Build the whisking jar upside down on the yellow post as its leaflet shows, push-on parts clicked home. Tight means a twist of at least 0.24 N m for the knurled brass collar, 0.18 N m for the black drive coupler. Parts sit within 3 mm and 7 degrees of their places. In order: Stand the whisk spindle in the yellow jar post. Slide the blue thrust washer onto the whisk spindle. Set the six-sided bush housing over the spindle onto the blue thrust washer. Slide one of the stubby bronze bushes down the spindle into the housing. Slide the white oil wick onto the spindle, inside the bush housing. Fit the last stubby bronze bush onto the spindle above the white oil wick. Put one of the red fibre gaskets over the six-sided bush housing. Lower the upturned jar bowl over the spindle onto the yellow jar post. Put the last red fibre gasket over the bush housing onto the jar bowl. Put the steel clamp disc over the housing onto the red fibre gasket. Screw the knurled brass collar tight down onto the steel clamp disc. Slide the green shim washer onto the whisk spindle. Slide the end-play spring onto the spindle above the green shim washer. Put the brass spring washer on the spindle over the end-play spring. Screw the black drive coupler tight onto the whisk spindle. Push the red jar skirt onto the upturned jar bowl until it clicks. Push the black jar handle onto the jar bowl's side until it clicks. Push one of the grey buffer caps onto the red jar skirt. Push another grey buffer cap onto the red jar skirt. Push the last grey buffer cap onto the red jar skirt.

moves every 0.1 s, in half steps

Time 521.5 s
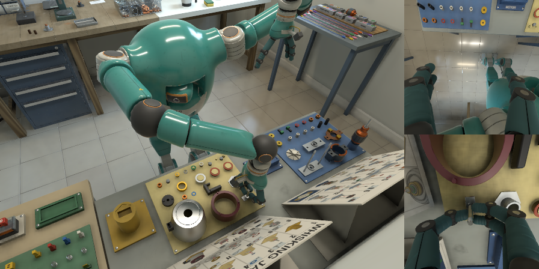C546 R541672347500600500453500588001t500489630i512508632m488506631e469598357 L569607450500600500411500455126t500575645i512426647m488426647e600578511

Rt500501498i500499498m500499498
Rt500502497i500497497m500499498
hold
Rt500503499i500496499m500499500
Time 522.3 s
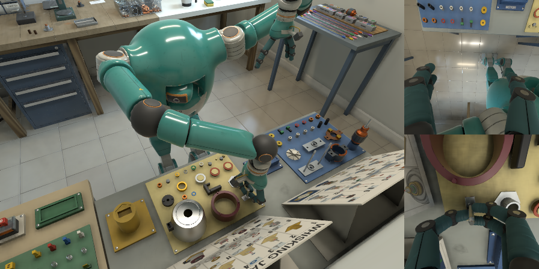C546 R541671347500600501453499588000t500489629i512508631m488504629e469598357 L569607450500600500411500455126t500575645i512426647m488426647e600578511

R498454500t500507496
R488442496i500492496m500497499
R472442493500502498500e470454489
R444450486498502496500i500491495e435452476
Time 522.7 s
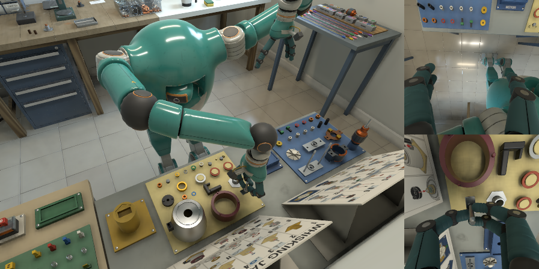C546 R537659346501600500454501589000t500490630i512509632m488501628e465590356 L569607450500600500411500455126t500575645i512426647m488426647e600578511

R415464478498502496500t500507496m500498500
R401472475498502496500
R401474475498502496500
R401474475498502496500
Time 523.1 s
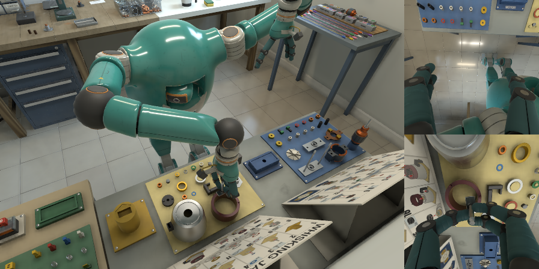C546 R516653341505600498455504589000t500490630i512509632m488500628e444583350 L569607450500600500411500455126t500575645i512426647m488426647e600578512

R401476475498502494500
R399482475498502494500
R397486475500502496500
R399490475500502496500e400492513
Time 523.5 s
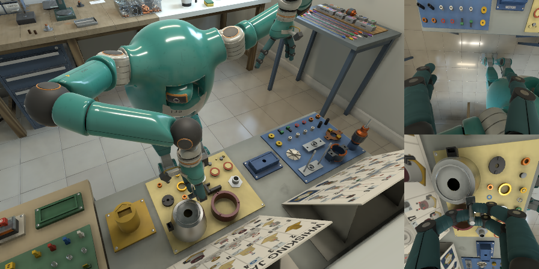C546 R494650336509599496457508590000t500490630i512509632m488500628e420581349 L569607450500600500411500455126t500575645i512426647m488426647e600578512

R397492475498502496500e399492521
R399494475498504496500e399498527
R397494473498504496500e401502533
R397494475498502496500
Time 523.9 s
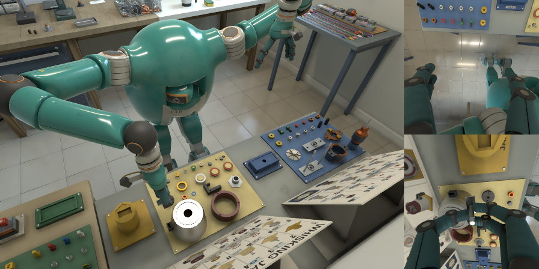C546 R475649331512599494459510591000t500490630i512509632m488500628e398580355 L569607450500600500411500455126t500575645i512426647m488426647e600578511

R399492475498502496500
R399494475498502496500
R405496475498502496500
R431508482498502496500
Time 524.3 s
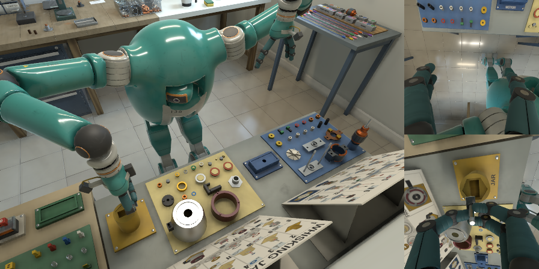C546 R452647325516598492461514591000t500490630i512509632m488500628e379582365 L569607450500600500411500455126t500575645i512426647m488426647e600578511

R460520489
R484516496
R496506498
R500500500
hold
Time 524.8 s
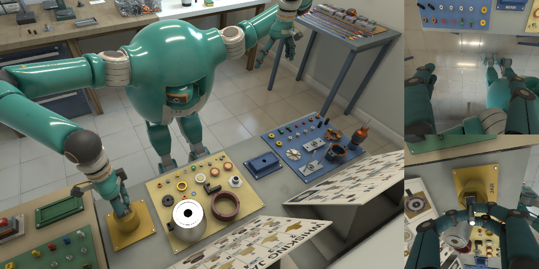C546 R448650325517598491461515591000t500490630i512509632m488500628e376583368 L569607450500600500411500455126t500575645i512426647m488426647e600578511

hold
hold
Ri500490494
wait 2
R502506500504496500500
R502512502506492500500
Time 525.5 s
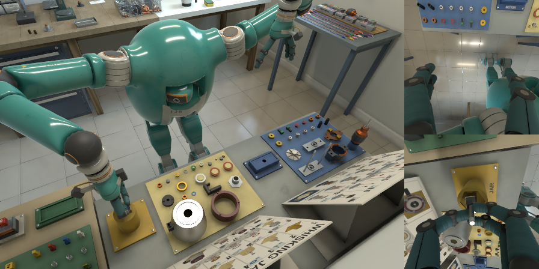C546 R448651325517598493460513591000t500490630i512509632m488500628e376583367 L569607450500600500411500455126t500575645i512426647m488426647e600578511

R502514500504492500500
R500512500
hold
R498502502
